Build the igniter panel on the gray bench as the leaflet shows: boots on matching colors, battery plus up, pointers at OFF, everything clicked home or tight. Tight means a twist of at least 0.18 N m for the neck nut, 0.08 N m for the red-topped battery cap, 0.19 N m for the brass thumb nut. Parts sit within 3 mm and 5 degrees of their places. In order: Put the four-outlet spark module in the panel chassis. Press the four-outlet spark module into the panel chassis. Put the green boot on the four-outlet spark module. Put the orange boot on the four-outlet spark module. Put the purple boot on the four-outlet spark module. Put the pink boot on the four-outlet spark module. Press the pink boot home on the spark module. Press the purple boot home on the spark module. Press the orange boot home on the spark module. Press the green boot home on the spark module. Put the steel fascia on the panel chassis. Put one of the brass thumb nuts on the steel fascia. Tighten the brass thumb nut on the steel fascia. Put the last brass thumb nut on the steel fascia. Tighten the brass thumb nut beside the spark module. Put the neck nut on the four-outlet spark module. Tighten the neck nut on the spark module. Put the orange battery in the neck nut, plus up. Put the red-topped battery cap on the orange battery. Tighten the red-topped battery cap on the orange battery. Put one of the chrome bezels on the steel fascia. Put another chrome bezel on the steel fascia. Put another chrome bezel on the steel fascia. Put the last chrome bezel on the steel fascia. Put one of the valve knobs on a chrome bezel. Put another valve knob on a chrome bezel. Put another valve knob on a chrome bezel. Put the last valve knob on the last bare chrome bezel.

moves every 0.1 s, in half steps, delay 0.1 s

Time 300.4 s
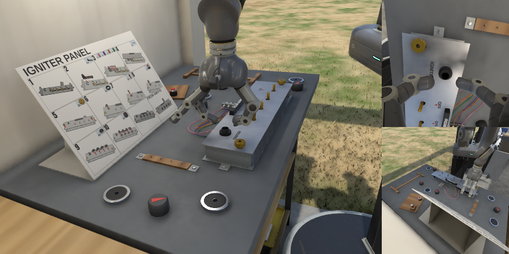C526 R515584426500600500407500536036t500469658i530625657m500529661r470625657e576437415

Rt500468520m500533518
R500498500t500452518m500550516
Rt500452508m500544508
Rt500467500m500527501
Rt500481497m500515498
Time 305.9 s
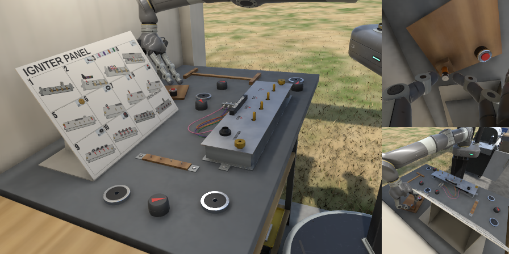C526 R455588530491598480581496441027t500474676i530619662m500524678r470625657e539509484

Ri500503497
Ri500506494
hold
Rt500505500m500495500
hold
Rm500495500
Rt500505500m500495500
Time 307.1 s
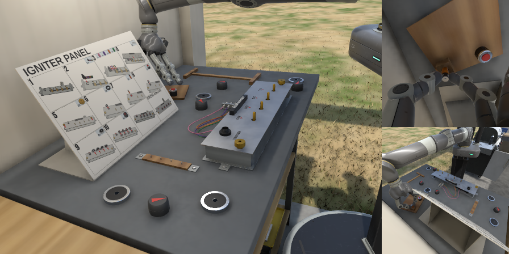C526 R455588530491598480581496441011t500482676i530619662m500516679r470625657e540509484

Rt500512494i500499501m500480490r500493506
Rt500513494i500495504m500479490r500493506
Rt500513494i500491506r500492506
Rt500513495i500492506r500492506
Ri500493505r500492506
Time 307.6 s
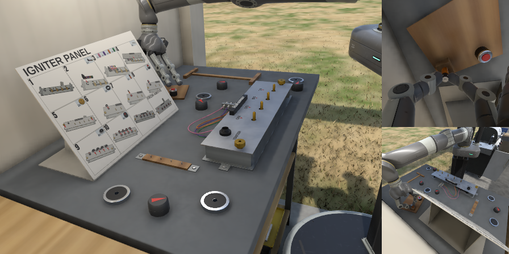C526 R455588530491598480581496441008t500483675i530615665m500514677r470617663e540509484

R501496498i500492505r500492505
R501488498i500494504r500492505
R500478500r500492505
R500470500i500496502r500492505
R505462497i500498501
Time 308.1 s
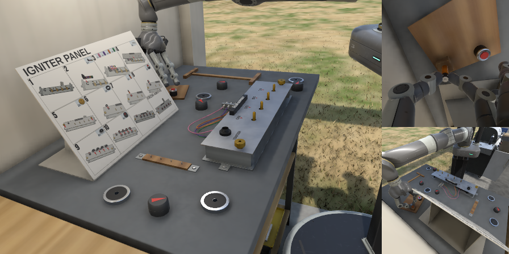C526 R455585530491598480581496441008t500483675i530605672m500514677r470605671e539508483

R511454491502498501500e488464465
R518458481502494501500i500498501r500499500e484456443
R532474472502492499500
R541486469502492499500
R550492461501490498500i500498501r500498501
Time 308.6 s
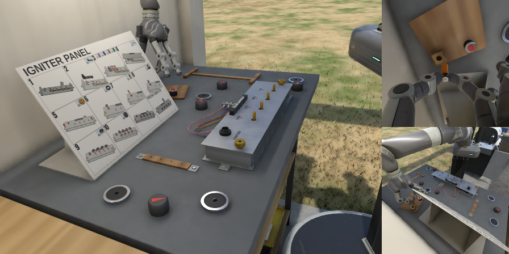C526 R459575526490598481583497444008t500483675i530602674m500514677r470599675e536496471

R559490451502486499500
R569490444503484497500
R578490430503478497500
R581488418505470497500i500498501r500499500
R581490406505462497500e532436401
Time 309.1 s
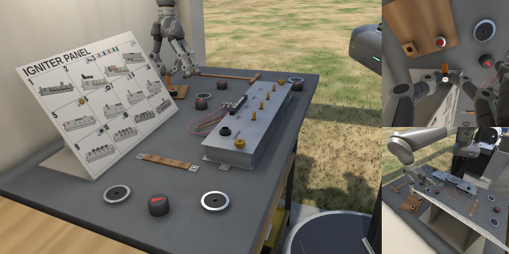C526 R476573512492598482590499456008t500483675i530600674m500514677r470597676e538479447

R573492397506452495500e539442405
R562494392506444495500m500480491r500498500e545446413
R555496387506438495500
R548498383504432495500
R541500381502428492500
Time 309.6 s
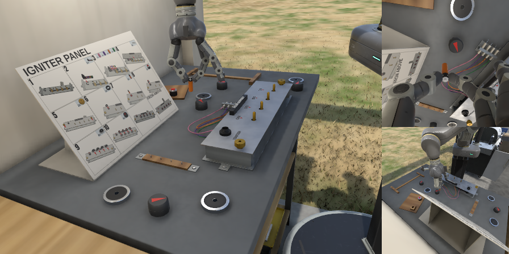C526 R496571483500599487600500502008t500483675i530599675m500514677r470594676e550462421

R537500380502426492500
R537500380500424494500
R537500378498426493500
R536500381497428491500
R533500393495434490500
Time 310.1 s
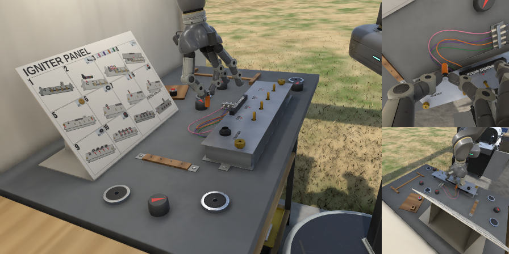C526 R507571450512599493575496566008t500483675i530598675m500514677r470594676e566450405

R529500406494444492500
R522500429495458494500
R517504453495472494500
R508506473497484497500
R500506492498494499500
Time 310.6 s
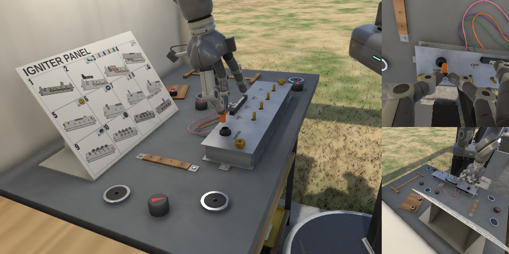C526 R514571427521598497535495594008t500483675i530598675m500514677r470594676e574446400

hold
hold
R500500500
hold
hold
R502502501
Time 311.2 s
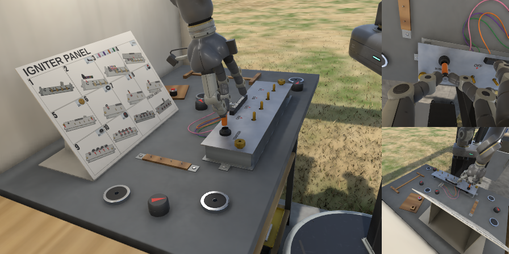C526 R514572426522598497533496594008t500483675i530598675m500514677r470594676e574447400

R502506499
R503510497
R501512498502500501500
R500510500
R500510500
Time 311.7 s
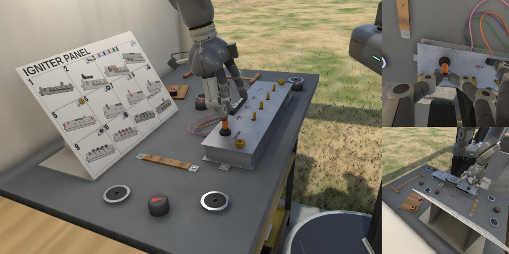C526 R515574425521598498532495594008t500483675i530598675m500514677r470594676e574448399

R502510501
R499510502
R499510502
R500508500
R500508500
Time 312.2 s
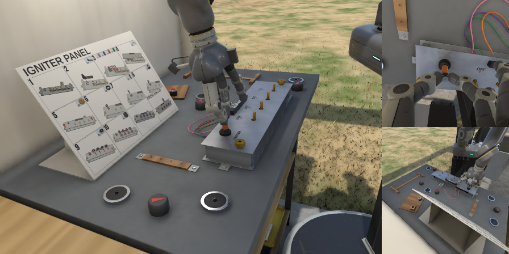C526 R515577426521598498533495594008t500483675i530598675m500514677r470594676e573449398

R500510500
R500510500e498508493
R500510500e498508493
R502510499e497506495
R500508500
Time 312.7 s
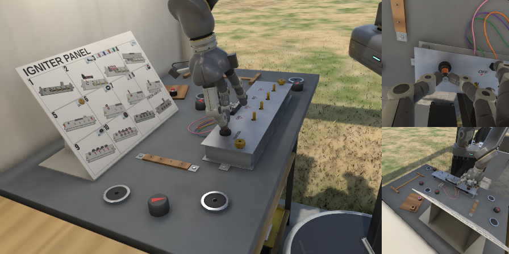C526 R515580426521598498533495594008t500483675i530598675m500514677r470594676e572451397

R500508500
R500510500
R500510500
R500506500
hold
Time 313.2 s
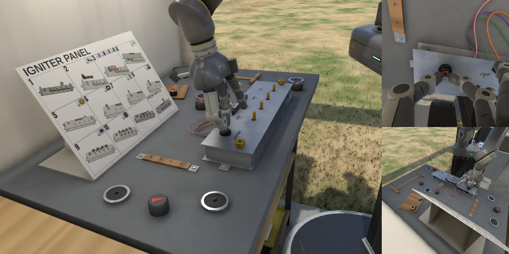C526 R515583425521598498533495594008t500483675i530598675m500514677r470594676e570452397

hold
Rt500509496m500486494
Rt500503499m500496499
Rt500499500m500501500
Rt500498500m500502500
Rt500496500m500503500
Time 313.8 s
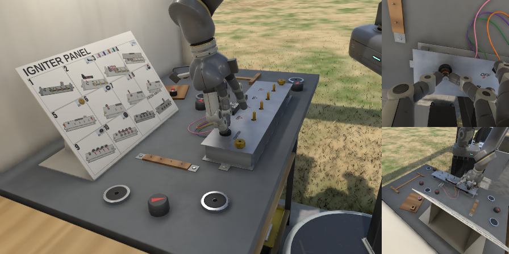C526 R515583425521598498533495594011t500482675i530598675m500516678r470594676e570453397

Rt500495500i500502499m500504500r500502499
Rt500486500i500514492m500513500r500516492
Ri500519487m500513500r500520489
Ri500518488r500517490
Rt500495500i500513489r500516489
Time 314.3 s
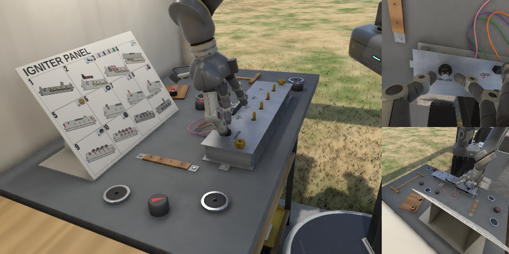C526 R515583425521598498533495594035t500470675i530612667m500528678r470610668e570453397

Ri500509493
Ri500504496r500509493
Ri500503497
R500498500i500505496
R499492502i500503497
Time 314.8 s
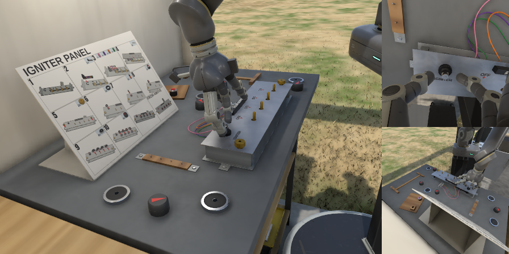C526 R515583425521598498533495594041t500467675i530620661m500531678r470624658e570453397

R501480504499498502500
R500472513498496501500i500505496
R498480539498488501500i500505496
R495494570497480503500
R493500598494472505500
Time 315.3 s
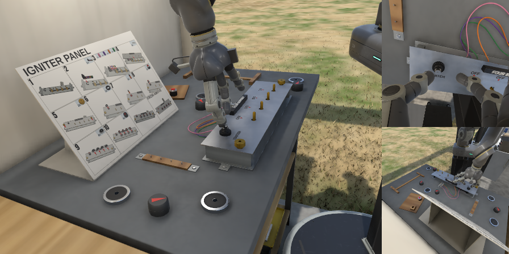C526 R515578432520598498526497597041t500467675i530623659m500531678r470624657e571449400

R493500617493464504500
R493500625494462506500
R491498625494462506500
R494498624496462507500
R489500624496460507500e473502575
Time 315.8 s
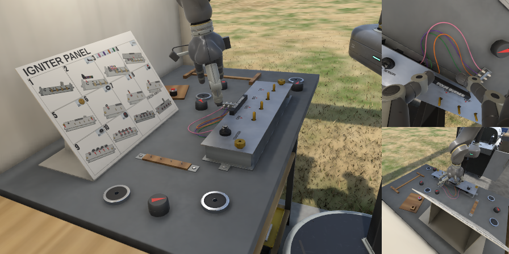C526 R512578464516599498491504600041t500467675i530625657m500531678r470624657e563446420

R479502623496454507500e472508577
R469504620495448509500e474512586
R455506614495440511500
R442506608495432511500
R429510595496424511500
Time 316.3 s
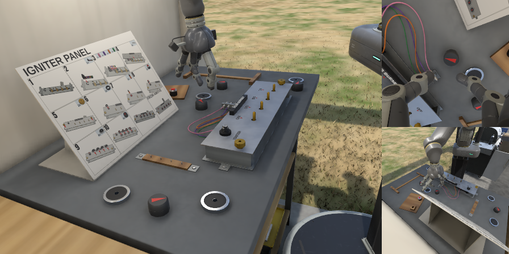C526 R504579497509600498443507582041t500467675i530625657m500531678r470624657e556448444

R419512586498420514500
R416512577500422515500
R419512567500428513500
R431512554503438511500
R446514540503452509500
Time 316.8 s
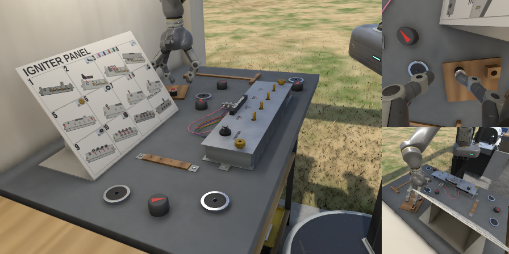C526 R482583520500600499403500523041t500467675i530625657m500531678r470624657e550460467

R466520523502470507500
R481524509501486504500
R493516502
hold
hold
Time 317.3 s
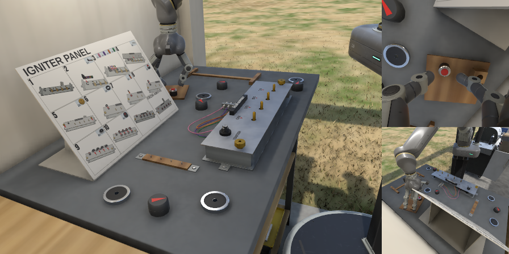C526 R476587525496600500400496503041t500467675i530625657m500531678r470624657e547468475

hold
hold
R500500500500498500500
R499500498
hold
hold
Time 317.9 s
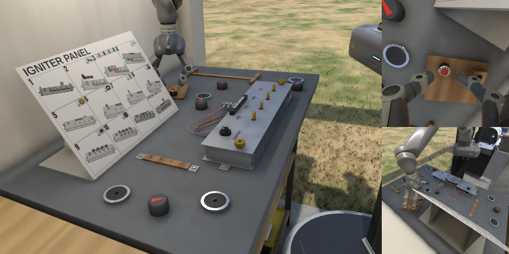C526 R476587525496600500400496502041t500467675i530625657m500531678r470624657e548468475

hold
R501508502
R501518502500502500500
R501528502
R499532502
